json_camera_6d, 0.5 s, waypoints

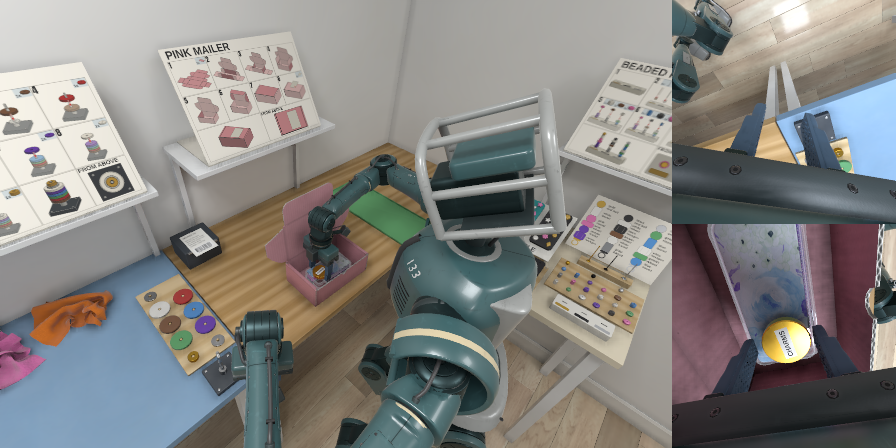R -51 146 1077, -5 76 64, 69 49 -53, 62. L -152 330 711, -13 73 67, -98 3 -22, 40. Base. Camera 1663, 5 -76 -65
{"right": {"position": [-0.051, 0.146, 1.077], "rotation": [0.718, -0.417, 0.558, 0.694, 0.491, -0.526], "gripper": 0.062}, "left": {"position": [-0.152, 0.330, 0.711], "rotation": [0.179, 0.681, -0.710, -0.975, 0.026, -0.220], "gripper": 0.040}, "base": [0.000, 0.000, 0.000]}

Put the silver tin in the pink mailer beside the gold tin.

{"right": {"position": [-0.023, 0.086, 1.058], "rotation": [0.716, -0.415, 0.561, 0.696, 0.489, -0.526], "gripper": 0.062}, "left": {"position": [-0.152, 0.331, 0.712], "rotation": [0.183, 0.680, -0.710, -0.974, 0.029, -0.223], "gripper": 0.040}, "base": [0.000, 0.000, 0.000]}
